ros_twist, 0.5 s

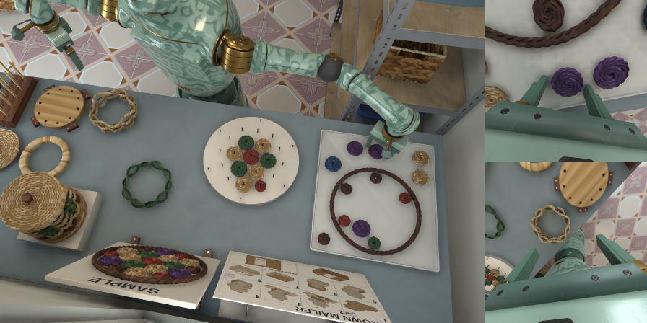R 397 -210 281, 1 0 -100, -33 -95 0, 110. L 110 785 21, 0 0 -100, -16 -99 0, 69. Base. Camera 798 621 1140, -35 -20 -92, -46 89 -1

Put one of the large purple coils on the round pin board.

right_twist: {linear: {x: 0.000, y: 0.000, z: 0.000}, angular: {x: 0.00, y: 0.00, z: 0.00}}
right_gripper: {position: 0.110}
left_twist: {linear: {x: 0.000, y: 0.000, z: -0.001}, angular: {x: 0.00, y: 0.00, z: 0.00}}
left_gripper: {position: 0.049}
cmd_vel: {linear: {x: 0.000, y: 0.000}, angular: {z: 0.000}}
